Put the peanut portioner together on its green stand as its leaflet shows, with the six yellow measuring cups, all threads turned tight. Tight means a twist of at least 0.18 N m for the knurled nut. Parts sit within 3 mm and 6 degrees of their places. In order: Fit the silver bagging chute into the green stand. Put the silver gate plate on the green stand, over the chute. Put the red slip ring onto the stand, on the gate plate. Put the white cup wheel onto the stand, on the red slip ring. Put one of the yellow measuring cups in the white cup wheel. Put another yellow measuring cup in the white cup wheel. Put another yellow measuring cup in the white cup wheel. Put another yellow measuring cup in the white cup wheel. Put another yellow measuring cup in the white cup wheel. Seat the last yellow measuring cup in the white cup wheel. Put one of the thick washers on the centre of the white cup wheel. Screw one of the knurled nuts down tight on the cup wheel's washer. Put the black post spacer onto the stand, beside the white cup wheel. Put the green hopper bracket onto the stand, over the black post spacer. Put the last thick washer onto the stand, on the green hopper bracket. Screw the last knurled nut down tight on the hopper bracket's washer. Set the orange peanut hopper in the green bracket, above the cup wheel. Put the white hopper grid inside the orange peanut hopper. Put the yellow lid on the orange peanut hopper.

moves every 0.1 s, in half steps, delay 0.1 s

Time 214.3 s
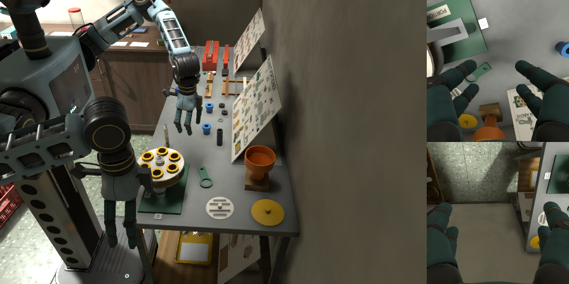C540 R457620338500600500507500600112t519434631i519566631m481566631r481434631e384580319 L478651456499600499535501594046t519529631i519467632m481467632r481533631e442566516

L552540642501492498500t500488498i500513497m500513497r500487497e491562600
L551540644503490500500t500497500i500505499m500505499r500495499e486570596
L551540644503490500500t500494499i500513497m500513497r500487497e481564584
L551540644501490498500t500505501i500497501m500497501r500503501e480562572
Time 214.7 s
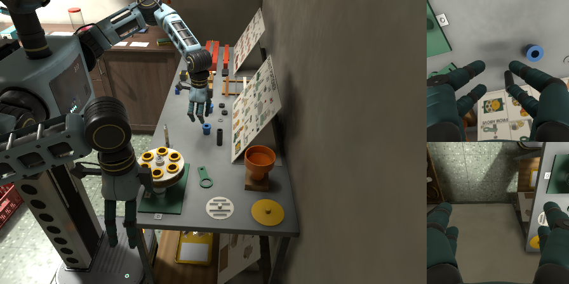C540 R457620338500600500507500600112t519434631i519566631m481566631r481434631e384580319 L487657478499600499531502595029t519522630i519477630m481477630r481523630e440575532

L551540644501490498500t500505501e476560564
L551540644501490498500e478554553
L551540644501490498500
L552540642503490497500
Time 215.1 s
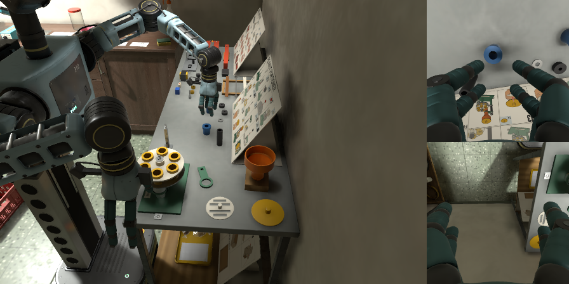C540 R457620338500600500507500600112t519434631i519566631m481566631r481434631e384580319 L495663500499600498526502597036t519526631i519475631m481474631r481526631e437584543

L552540642503492497500
L551540637503492497500
L546542627501492498500
L534544598
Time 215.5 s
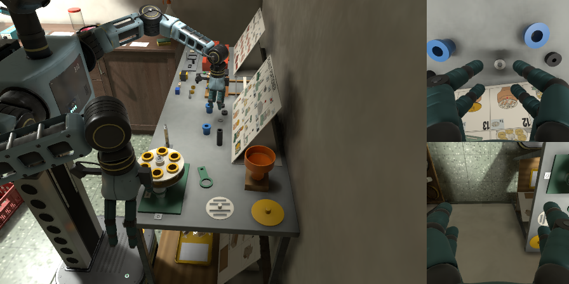C540 R457620338500600500507500600112t519434631i519566631m481566631r481434631e384580319 L503670521499600499522501598037t519526631i519474631m481474631r481526631e435590547

L523542565
L513530535503498497500
L505516515
hold
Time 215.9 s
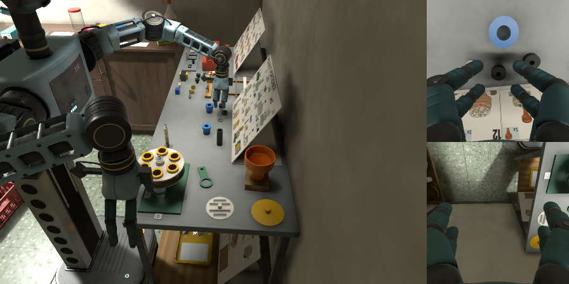C540 R457620339500600500507500600112t519434631i519566631m481566631r481434631e384580319 L507676532500600499519501598037t519526631i519474631m481474631r481526631e436595547

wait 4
L498498499
hold
L498498499
L498498499
hold
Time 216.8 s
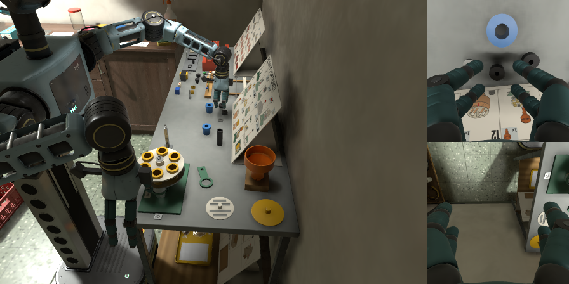C540 R457620338500600500507500600112t519434631i519566631m481566631r481434631e384580319 L507676532500600500519500598037t519526631i519474631m481474631r481526631e436595547

hold
L496518499
L496538499
L494552498502500501500
L496556499
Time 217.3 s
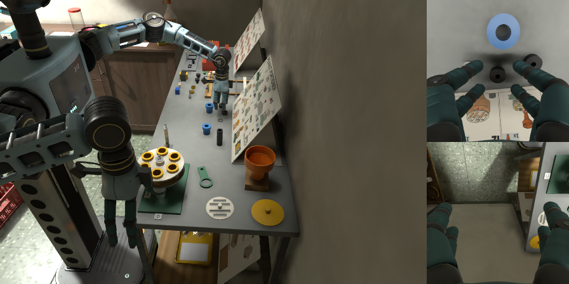C540 R457620338500600500507500600112t519434631i519566631m481566631r481434631e384580319 L507680532500600500519500598037t519526631i519474631m481474631r481526631e436596546

L496548499
L496538499
L497524500
hold
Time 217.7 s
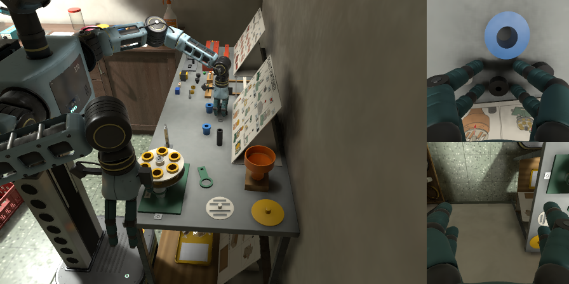C540 R457620338500600500507500600112t519434631i519566631m481566631r481434631e384580319 L507686531500600500519500598037t519526631i519474631m481474631r481526631e438600544

hold
Lt500494500i500505500m500505500r500495500
Lt500488500i500511500m500511500r500489500
Lt500494500i500506500m500506500r500494500
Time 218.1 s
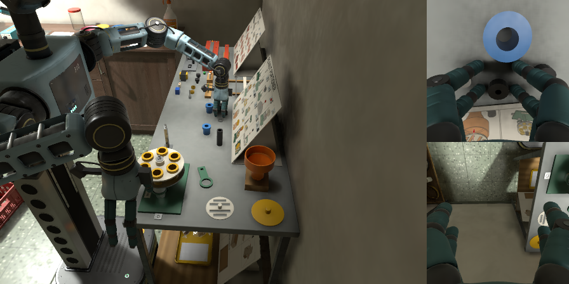C540 R457620338500600500507500600112t519434631i519566631m481566631r481434631e384580319 L507688532500600500519500598031t519523631i519476631m481476631r481524631e438601544

Lt500497499i500506499m500506499r500494499
Lt500496497i500509496m500511496r500489496
Lt500492497i500514495m500516494r500484494
hold
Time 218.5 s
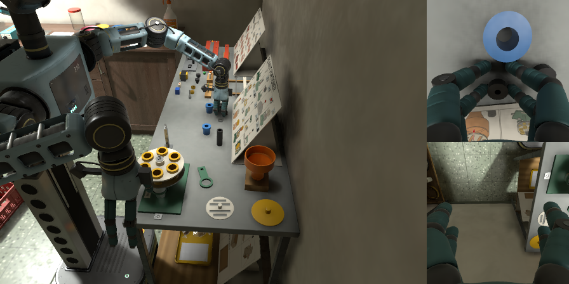C540 R457620338500600500507500600112t519434631i519566631m481566631r481434631e384580319 L507688532500600500519500598013t519515629i519486629m481480631r481520631e438601544

Li500506498
Lt500499499
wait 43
L497480500
L495460496t500502501i500497501m500512496r500488496
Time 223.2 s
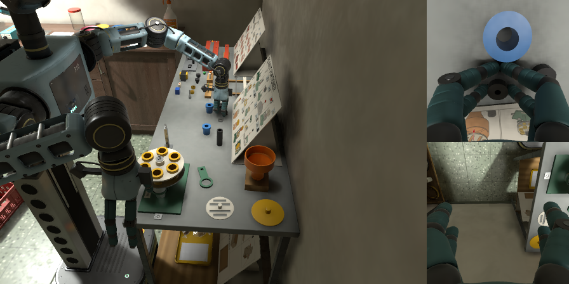C540 R457620338500600500507500600112t519434631i519566631m481566631r481434631e384580319 L507688532500600500519500598000t519510627i519494626m481480631r481520631e438601544

L486436477500502500500t500501501i500499500m500514495r500486495
L475422452500504500500m500515495r500485495e485452514
L460420424499508502500t500499500i500501500e484458515
L449426400499510502500i500501500e483462514
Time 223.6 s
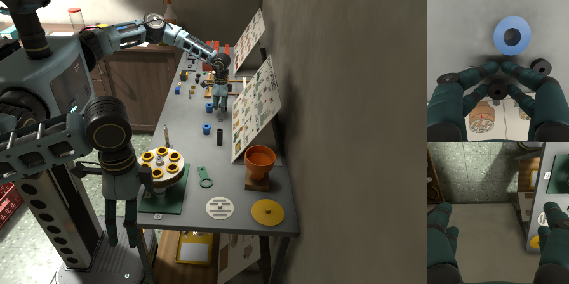C540 R457620339500600500507500600112t519434631i519566631m481566631r481434631e384580319 L506680529500600500520500598003t519512628i519493626m481480631r481520631e436597546

L443432385499512502500e489468506
L440436380500512500500
L440438377499512502500
L438440376499512502500
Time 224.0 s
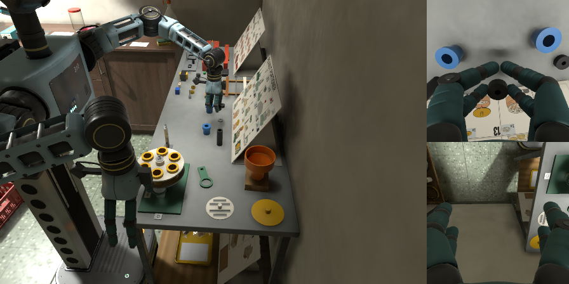C540 R457620338500600500507500600112t519434631i519566631m481566631r481434631e384580319 L498669512501600500526500597001t519511628i519494626m481480631r481520631e434591548

L437440374499512502500
L438438376499512502500
L437438374500512503500
L438438376500512503500
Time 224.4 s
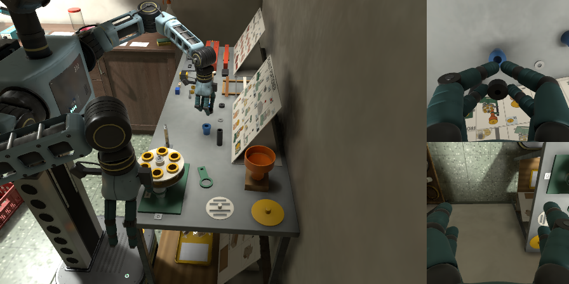C540 R457620338500600500507500600112t519434631i519566631m481566631r481434631e384580319 L489660493501600500532500595001t519511628i519494626m481480631r481520631e436586545

L438440376499512502500
L438440376499512502500e528460434
L437440377499512502500
L437438377499512502500
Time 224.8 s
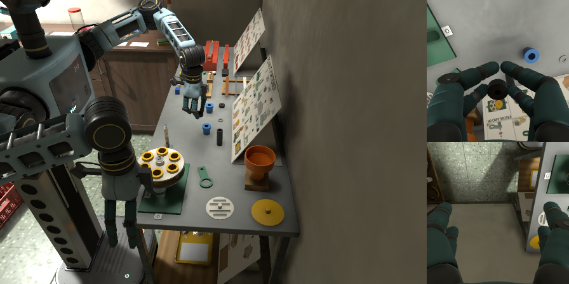C540 R457620338500600500507500600112t519434631i519566631m481566631r481434631e384580319 L480650473500600501537499593001t519511628i519494626m481480631r481520631e440580537

L435440376499512502500
L437440374499514502500e517456407
L437446374499514502500e512458400
L435454373499514502500
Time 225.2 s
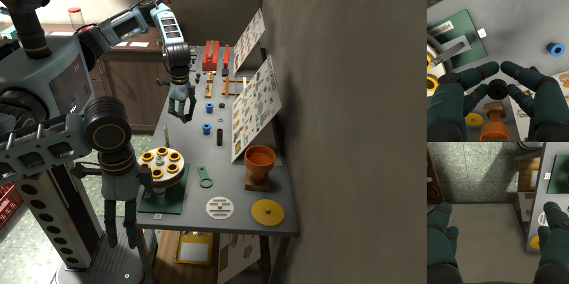C540 R457620338500600500507500600112t519434631i519566631m481566631r481434631e384579319 L470641454500600501543499590001t519511628i519494626m481480631r481520631e443574524

L435476370499512502500
L435496370497512500500
L437516374497512500500
L440528383497512500500
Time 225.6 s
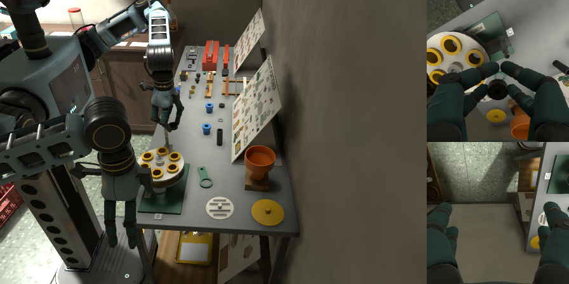C540 R457620338500600500507500600112t519434631i519566631m481566631r481434631e384580319 L462636436500600501549499587001t519511628i519494626m481480631r481520631e445569507

L452538409497510500500
L466540439
L481532467
hold
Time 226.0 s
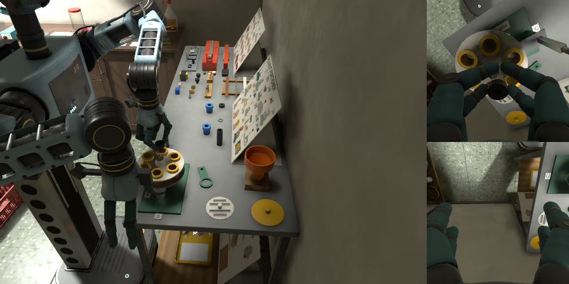C540 R457620338500600500507500600112t519434631i519566631m481566631r481434631e384579319 L454640418500600501554499584001t519511628i519494626m481480631r481520631e445571492

hold
hold
hold
hold
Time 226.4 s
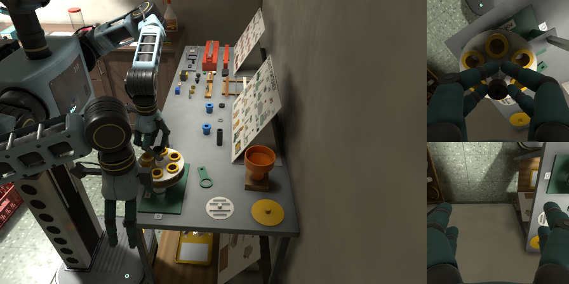C540 R457620338500600500507500600112t519434631i519566631m481566631r481434631e384579319 L452643415500600500555500584001t519511628i519494626m481480631r481520631e446572490

hold
hold
L498500506
hold
hold
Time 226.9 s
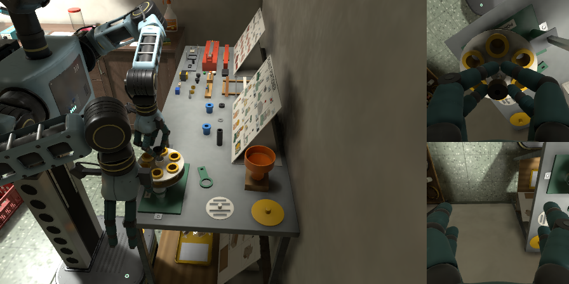C540 R457620338500600500507500600112t519434631i519566631m481566631r481434631e384579319 L452643415500600500555500584001t519511628i519494626m481480631r481520631e446572490

hold
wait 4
L499502502
L500506503500502500500
L499512504
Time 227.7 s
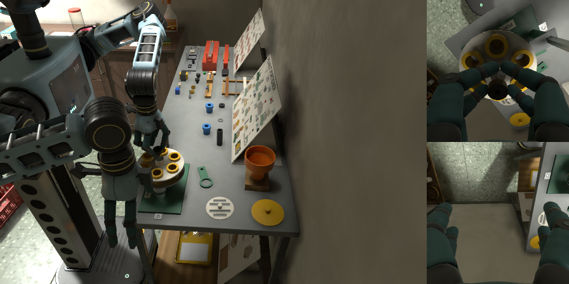C540 R457620338500600500507500600112t519434631i519566631m481566631r481434631e384579319 L452644415500600500555500584001t519511628i519494626m481480631r481520631e446572490

L499514504
L497514503
L497512503
L497512503
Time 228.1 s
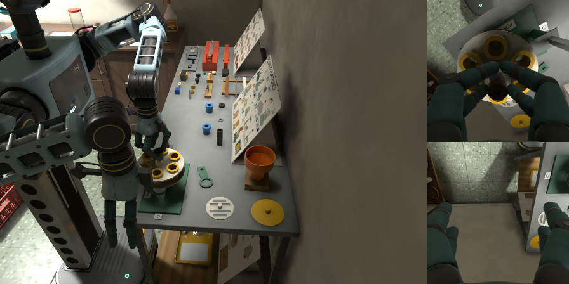C540 R457620338500600500507500600112t519434631i519566631m481566631r481434631e384579319 L452646416499600500556500583001t519511628i519494626m481480631r481520631e446573490

L499514502
L499512502
L499508502
L497504503
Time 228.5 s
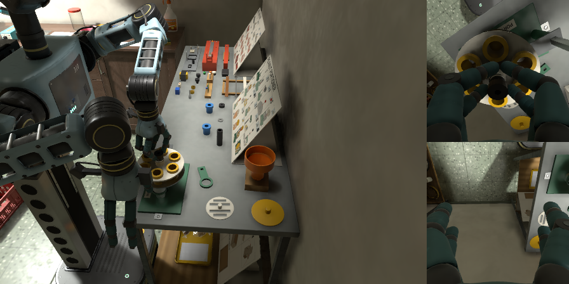C540 R457620338500600500507500600112t519434631i519566631m481566631r481434631e384579319 L453648416499600500556500583001t519511628i519494626m481480631r481520631e446574490

hold
hold
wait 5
L497498503501504498500
L500498506501528498500t500498499i500502499m500517494r500483494
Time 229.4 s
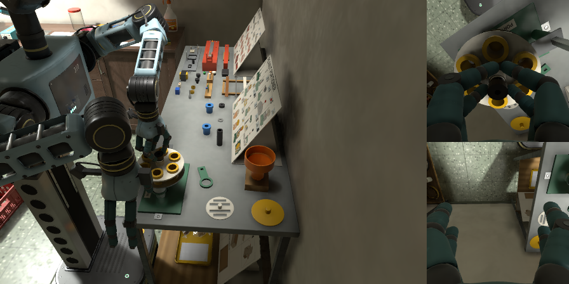C540 R457620338500600500507500600112t519434631i519566631m481566631r481434631e384580319 L453648416499600500556500583001t519511628i519494626m481480631r481520631e446575490

L503498508500558500500i500503498m500518493r500482493
L508498512500594500500
L515498513500622500500i500502499
L519498511498640499500
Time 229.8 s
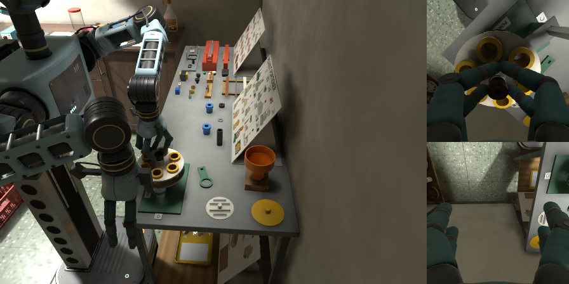C540 R457620338500600500507500600112t519434631i519566631m481566631r481434631e384580319 L453648416500600501574500567000t519510627i519495625m481480631r481520631e447576491

L520498507498648499500
L521498503500650500500
L521498497500652500500
L519498493500652500500
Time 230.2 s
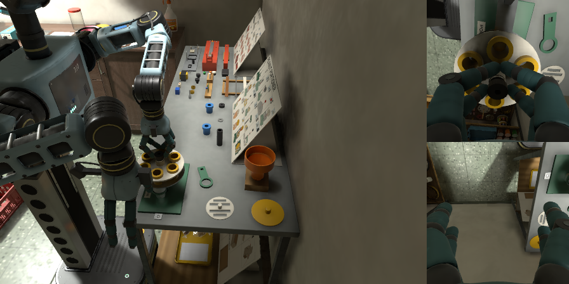C540 R457620338500600500507500600112t519434631i519566631m481566631r481434631e384580319 L457648418500600500600500496000t519510627i519495625m481480631r481520631e449580493

L518498489498652499500
L515498486498652499500
L510498482498652499500
L507498480498652499500
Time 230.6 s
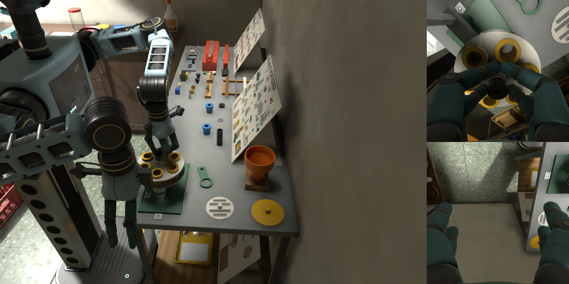C540 R457620338500600500507500600112t519434631i519566631m481566631r481434631e384580319 L460648416500600500565500424000t519510627i519495625m481480631r481519631e450585491

L501498477498652499500
L495498478497652500500
L491498479500652500500
L487498481500652500500
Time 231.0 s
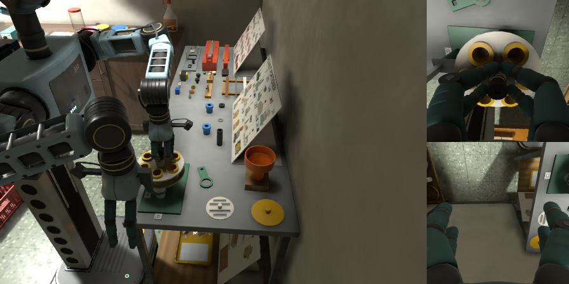C540 R457620338500600500507500600112t519434631i519566631m481566631r481434631e384580319 L461649412500600500488500401000t519510627i519495625m481480631r481519631e450588488

L483498483500652500500
L478498486499652502500
L477498490499652502500
L474498496499652502500
